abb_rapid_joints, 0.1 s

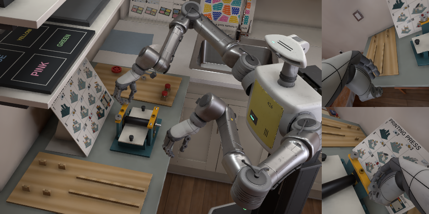R joints 101 89 -108 126 62 -49 69, 616 -352 142, -1 0 -100, 100 2 -1, 18, tips 16 35 134, 25 71 135, 6 66 134, -11 47 61. L joints 82 50 -63 140 62 -101 101, 525 57 184, 0 -1 -100, -100 2 0, 30, tips 15 -28 134, 25 -74 135, 7 -73 135, -11 -74 131. Torso joints 728. Base. Camera 1001 1096 1235, -29 -75 -60, -95 32 6
T_ROB_R: MoveAbsJ [100.7,89.0,-108.2,125.7,62.0,-48.6,69.5], vmax, fine, tool0;
T_ROB_R: g_MoveTo 17.6;
T_ROB_R: Set_thumb [16.0,34.6,133.7];
T_ROB_R: Set_index [25.0,70.7,134.6];
T_ROB_R: Set_middle [6.1,66.0,134.2];
T_ROB_R: Set_ring [-10.7,46.5,60.5];
T_ROB_L: MoveAbsJ [82.4,49.8,-63.4,139.5,61.5,-101.2,100.7], vmax, fine, tool0;
T_ROB_L: g_MoveTo 29.5;
T_ROB_L: Set_thumb [14.8,-27.7,134.1];
T_ROB_L: Set_index [25.4,-73.7,135.5];
T_ROB_L: Set_middle [7.0,-73.3,135.1];
T_ROB_L: Set_ring [-11.2,-74.0,131.3];
Set_torso [727.6];
Set_base [0.0,0.0,0.0];

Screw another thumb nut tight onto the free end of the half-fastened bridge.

T_ROB_R: MoveAbsJ [101.1,82.6,-107.1,126.9,58.8,-68.8,100.4], vmax, fine, tool0;
T_ROB_R: g_MoveTo 2.4;
T_ROB_R: Set_thumb [16.9,52.0,127.7];
T_ROB_R: Set_index [24.1,65.2,133.6];
T_ROB_R: Set_middle [6.0,60.8,132.2];
T_ROB_R: Set_ring [-10.7,46.3,60.6];
T_ROB_L: MoveAbsJ [82.3,49.9,-63.4,139.4,61.4,-101.0,100.6], vmax, fine, tool0;
T_ROB_L: Set_thumb [14.7,-27.8,134.1];
T_ROB_L: Set_index [24.7,-74.4,135.5];
T_ROB_L: Set_middle [7.0,-72.6,135.2];
T_ROB_L: Set_ring [-11.1,-74.0,131.2];
Set_base [0.1,0.0,0.0];
